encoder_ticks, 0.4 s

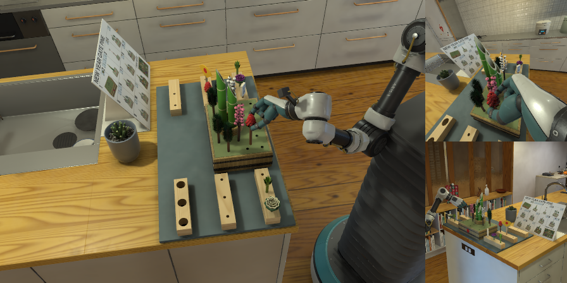R joints 27 -7 105 -58 -97 102, 497 -340 223, 65 -27 -71, -37 -93 0, 17, tips 15 24 124, 16 68 125, 7 45 63, -10 42 56, -22 41 51. Torso joints 448. Base. Camera 994 333 1054, -31 -60 -74, -85 52 -6
2351,1968,3244,1386,942,3213,17,15,24,124,16,68,125,7,45,63,-10,42,56,-22,41,51,448,0,0,2048

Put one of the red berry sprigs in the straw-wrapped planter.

2410,1977,3103,1314,858,3376,2,16,35,122,17,59,123,7,45,63,-11,42,56,-21,41,52,448,0,0,2048
